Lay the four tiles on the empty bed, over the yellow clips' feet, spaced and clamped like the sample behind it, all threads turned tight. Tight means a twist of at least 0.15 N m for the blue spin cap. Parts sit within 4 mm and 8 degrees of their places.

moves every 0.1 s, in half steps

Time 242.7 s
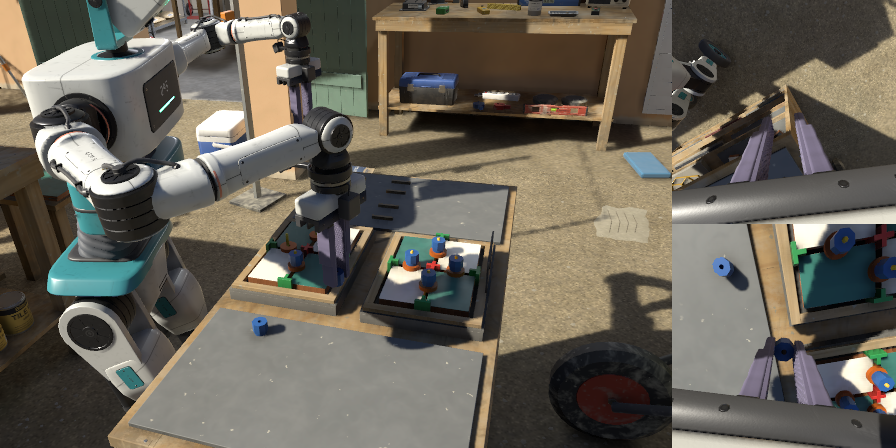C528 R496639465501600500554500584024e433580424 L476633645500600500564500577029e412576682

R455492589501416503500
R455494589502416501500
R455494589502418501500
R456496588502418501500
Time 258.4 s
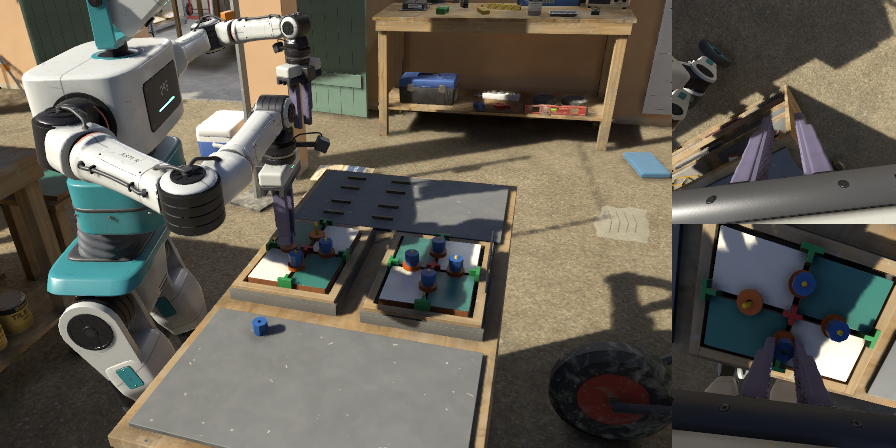C528 R472647511500600501477501403024e448587440 L477633645500600500564500577029e412576682

R503500499500536500500
R502500501500536500500
R500500500500542500500
R500500500500566500500e500496500
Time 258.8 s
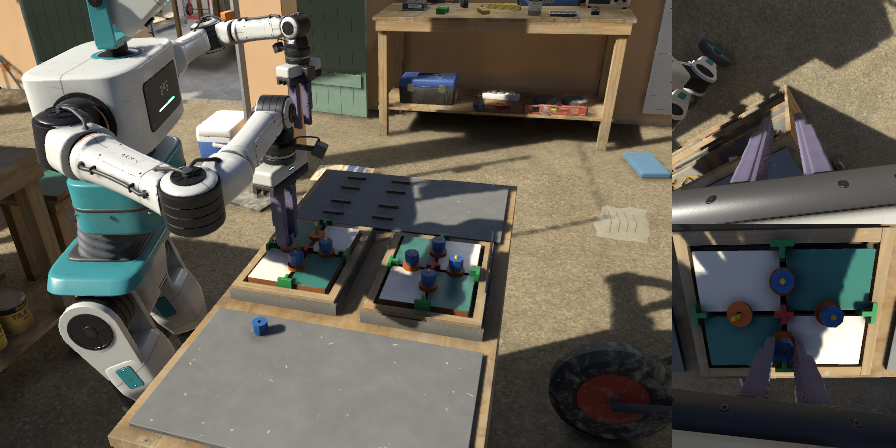C528 R473647511500600501447501415024e448588440 L477633645500600500564500577029e412576682

R500500500500594500500
R500500500500608500500
R501500498500604500512
R501500498500570500500
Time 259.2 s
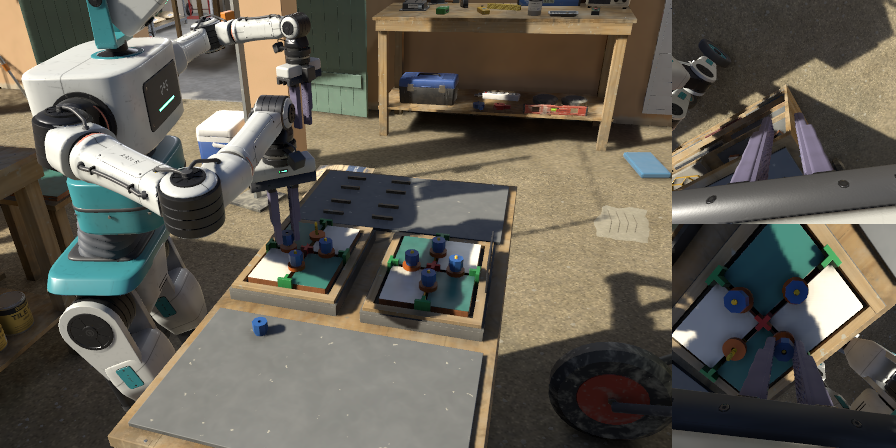C528 R473647511500600501404501473025e448588440 L477633645500600500564500577029e412576682

R500500500499532502500
R500500500499514502500
R500500500500512500500
R500500500500512500500
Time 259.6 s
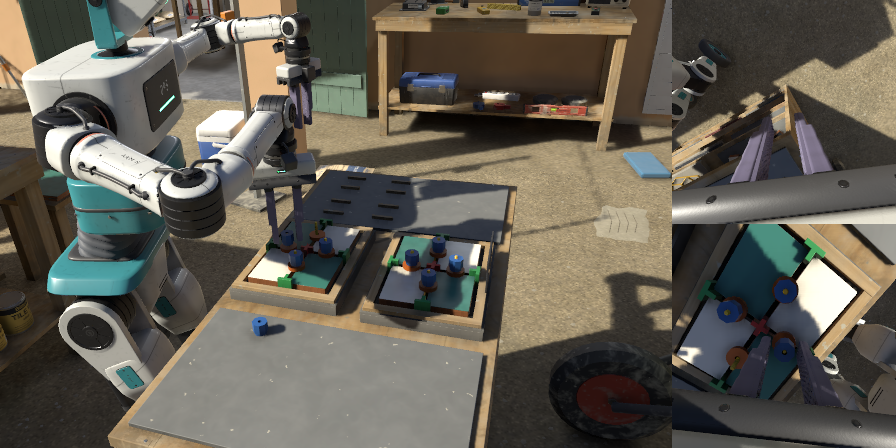C528 R473647511500600501401500485036e448589440 L477633645500600500564500577029e412576682

R500500500500510500500
R500500500500506500500
hold
hold
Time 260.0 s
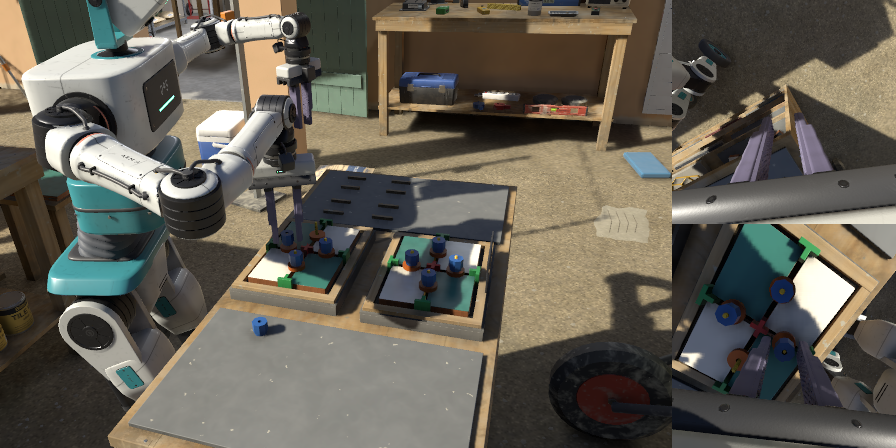C528 R473647511500600501401500490036e448589440 L477633645500600500564500577029e412576682

R500502500500456500500
R500502500500410500500
R500500500499394497500
R500498500499394497500e502488501
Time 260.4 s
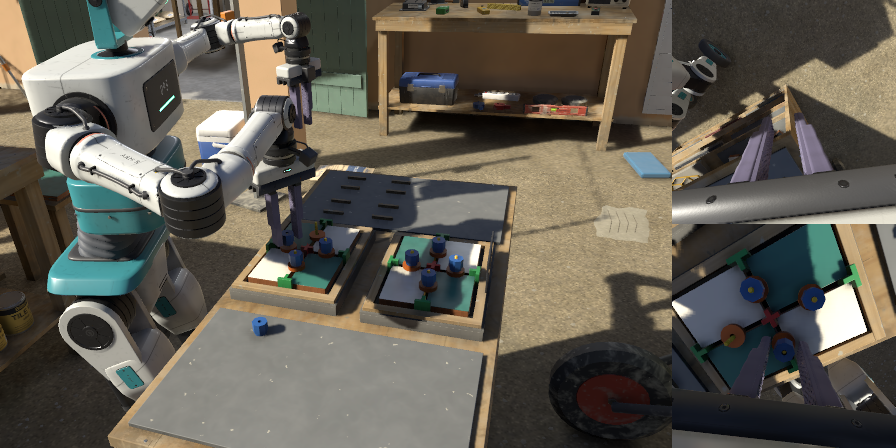C528 R473647511501600501426501433036e448588440 L477633645500600500564500577029e412576682

R500500500500394500500
R500500500500394500500
R500500500501394498500
R500500500501392498500
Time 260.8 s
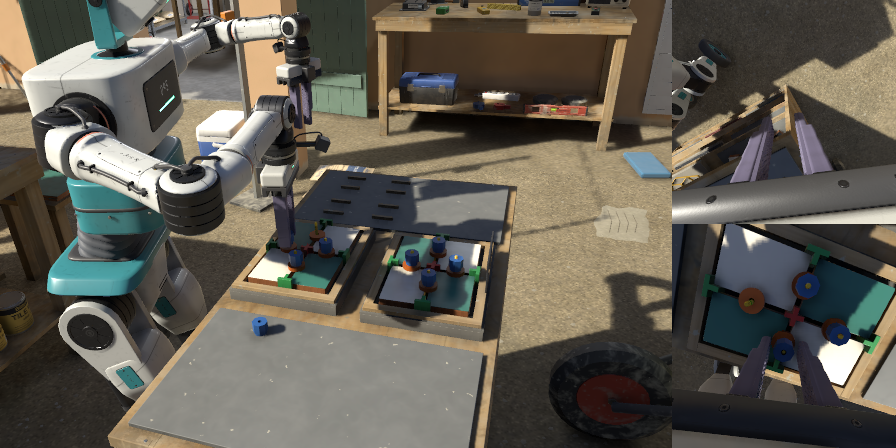C528 R473647511501600501497501400036e448587440 L477633645500600500564500577029e412576682

R500500500500392500500
R500500500500394500500
R500500500500394500500
R500500500499394497500e499490497
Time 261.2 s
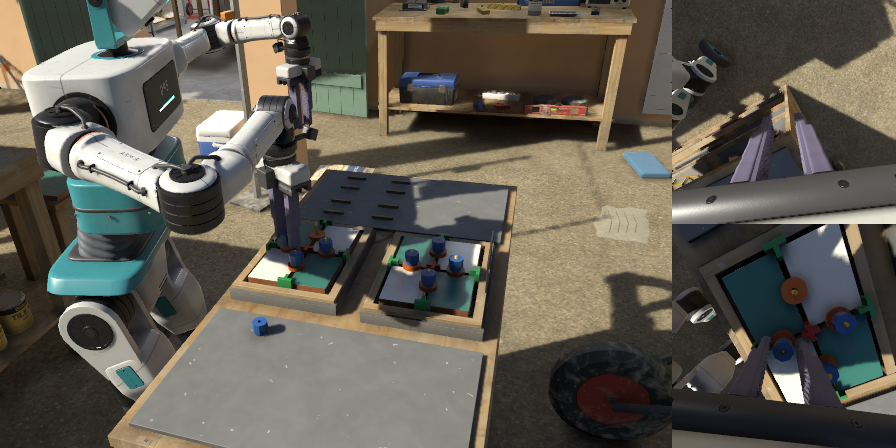C528 R473647511500600501570501429036e448587440 L477633645500600500564500577029e412576682

R500500500499394497500
R500500500500392500500
R499500502500392500500
R499500502500394500500
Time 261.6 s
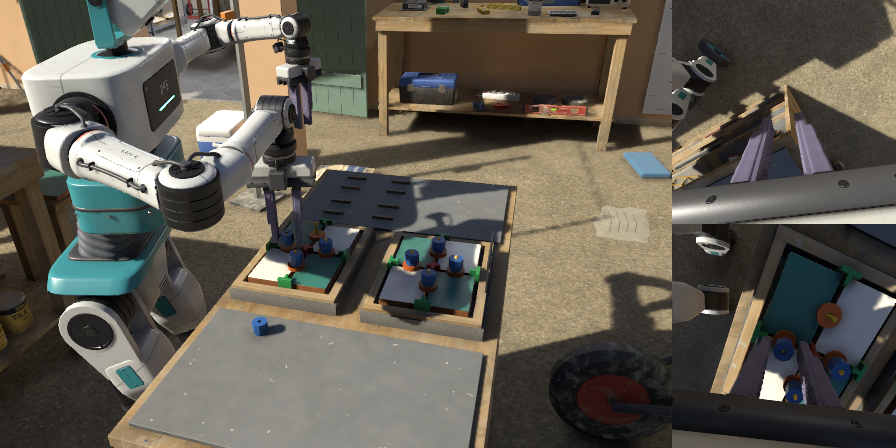C528 R473647511500600501600500502036e448585440 L477633645500600500564500577029e412576682

R500500500500394500500
R500500500500394500500
R500500500501394498500
R500500500501392498500
